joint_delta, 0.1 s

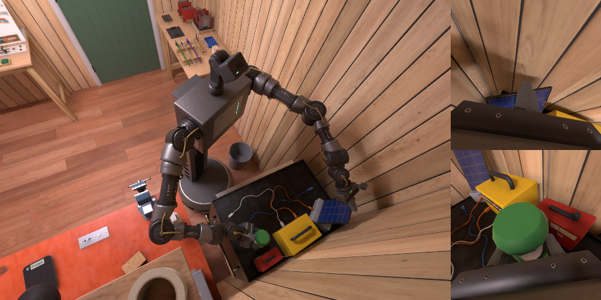R joints 50 58 -74 104 -14 -19 -107, 618 -280 99, 72 44 -54, 52 -85 0, 58. L joints 95 6 -109 46 -30 -14 -60, 874 85 272, 82 -17 -54, -20 -98 0, 0. Torso joints 920. Base. Camera 470 -560 1280, -23 42 -88, 77 63 9

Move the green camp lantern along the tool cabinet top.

R513504506540480466522490 L501504501508500496502500 B500500500
